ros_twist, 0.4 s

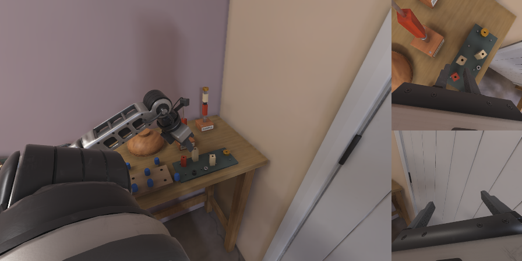R 339 -377 381, 92 35 -18, 39 -81 43, 110. L 335 481 90, 44 7 -90, 14 -99 -1, 32. Base. Head 55 33. Camera 91 73 465, 48 68 -55, 82 -57 0

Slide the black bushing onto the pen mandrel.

right_twist: {linear: {x: 0.000, y: 0.000, z: 0.000}, angular: {x: 0.00, y: 0.00, z: 0.00}}
right_gripper: {position: 0.110}
left_twist: {linear: {x: -0.027, y: -0.140, z: -0.086}, angular: {x: 0.00, y: -0.03, z: 0.47}}
left_gripper: {position: 0.032}
cmd_vel: {linear: {x: 0.000, y: 0.000}, angular: {z: 0.000}}
head: {pan: 0.00, tilt: 0.00}
